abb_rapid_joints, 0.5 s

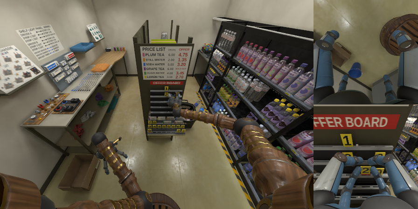R joints 38 67 -109 86 -19 -54 -122, 953 -168 300, 97 -1 -24, -17 -71 -69, 33, tips 0 -25 175, 20 0 173, 5 28 176, -28 -5 177. L joints 100 -26 -64 121 -24 -108 44, 445 355 98, 0 0 -100, 0 -100 0, 195, tips 0 110 179, 110 0 179, 0 -110 179, -110 0 179. Torso joints 544. Base. Head 0 43. Camera 121 -1 974, 73 0 -68, 0 -100 0
T_ROB_R: MoveAbsJ [38.3,67.3,-108.6,86.3,-19.4,-53.8,-121.8], vmax, fine, tool0;
T_ROB_R: g_MoveTo 33.2;
T_ROB_R: Set_thumb [0.0,-24.5,174.7];
T_ROB_R: Set_index [20.2,0.0,173.0];
T_ROB_R: Set_middle [5.1,28.3,176.5];
T_ROB_R: Set_ring [-28.1,-5.3,176.6];
T_ROB_L: MoveAbsJ [100.5,-25.5,-64.5,121.3,-24.1,-107.9,43.7], vmax, fine, tool0;
T_ROB_L: g_MoveTo 195.4;
T_ROB_L: Set_thumb [0.0,109.7,178.8];
T_ROB_L: Set_index [109.8,0.0,178.8];
T_ROB_L: Set_middle [0.0,-109.8,178.8];
T_ROB_L: Set_ring [-109.8,0.0,178.8];
Set_torso [544.2];
Set_base [0.0,0.0,0.0];
Set_head [-0.1,42.9];

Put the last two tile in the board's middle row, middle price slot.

T_ROB_R: MoveAbsJ [37.7,67.7,-108.7,85.4,-18.0,-53.3,-122.4], vmax, fine, tool0;
T_ROB_R: g_MoveTo 18.8;
T_ROB_R: Set_thumb [0.0,-24.9,175.1];
T_ROB_R: Set_index [20.4,0.0,173.0];
T_ROB_R: Set_middle [-0.3,19.6,172.7];
T_ROB_R: Set_ring [-20.1,0.2,173.1];
Set_base [-0.1,-0.1,0.0];
Set_head [-0.1,43.0];
